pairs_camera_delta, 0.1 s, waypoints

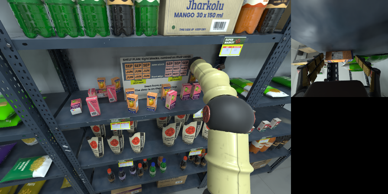R 497 -26 727, 79 55 27, 9 -54 84, 110. Base. Head -10 32. Camera 400, 0 -85 -53

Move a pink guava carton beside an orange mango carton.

position x=-18 y=-15 z=-18 rotation rx=+0.0 ry=-0.4 rz=-0.4 | base forward=-1 left=+0 turn_left=+0.0 | head pan=-0.1 tilt=+0.1
